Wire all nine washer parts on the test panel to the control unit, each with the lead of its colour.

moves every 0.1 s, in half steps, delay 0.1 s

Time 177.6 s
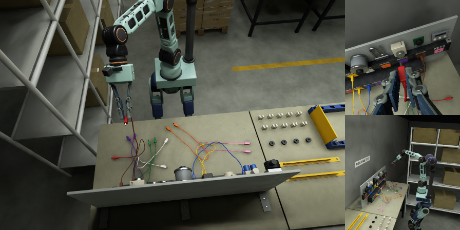C558 R448663354504573431400500494013e484627480

R502408496477496498500
R502418496486498500500
R502424496493498500500
R502430496
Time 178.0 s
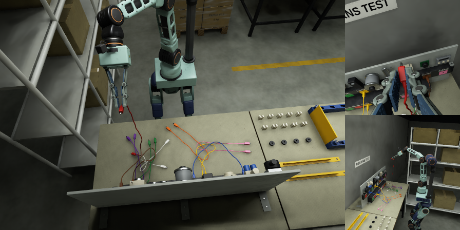C558 R449642353507561421400500492013e484627482

R501436497
R501442497
R502444496
R502450499
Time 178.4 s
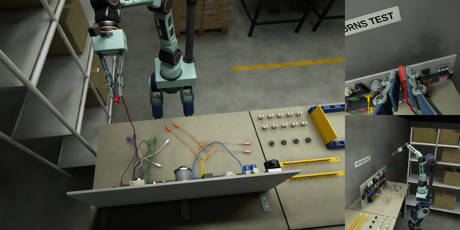C558 R449628353507560421400500491013e481628476

R500456500
R502472499
hold
R500500500
